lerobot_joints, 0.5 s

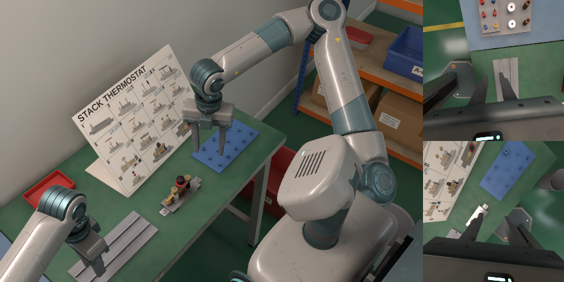R joints 127 30 -107 118 -61 78 134, 473 -104 160, 0 1 -100, -81 -59 0, 59. L joints 112 66 -92 131 109 -98 -15, 423 325 118, -1 0 -100, 99 15 -1, 33. Torso joints 554. Base. Camera -79 407 1026, 49 -46 -74, -69 -72 -1
{"right_j1.pos": 126.9, "right_j2.pos": 30.5, "right_j3.pos": -107.3, "right_j4.pos": 118.4, "right_j5.pos": -60.6, "right_j6.pos": 77.9, "right_j7.pos": 134.0, "right_grip.pos": 46, "left_j1.pos": 111.6, "left_j2.pos": 65.9, "left_j3.pos": -91.8, "left_j4.pos": 131.3, "left_j5.pos": 108.8, "left_j6.pos": -97.6, "left_j7.pos": -14.6, "left_grip.pos": 26, "t1.pos": 553.6, "forward.pos": 0.0, "left.pos": 0.0, "turn_left.pos": 0.0}

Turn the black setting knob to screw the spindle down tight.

{"right_j1.pos": 127.3, "right_j2.pos": 32.9, "right_j3.pos": -106.7, "right_j4.pos": 119.2, "right_j5.pos": -60.2, "right_j6.pos": 80.0, "right_j7.pos": 129.8, "right_grip.pos": 46, "left_j1.pos": 111.6, "left_j2.pos": 65.9, "left_j3.pos": -91.8, "left_j4.pos": 131.3, "left_j5.pos": 108.8, "left_j6.pos": -97.6, "left_j7.pos": -14.6, "left_grip.pos": 26, "t1.pos": 553.6, "forward.pos": 0.0, "left.pos": 0.0, "turn_left.pos": 0.0}
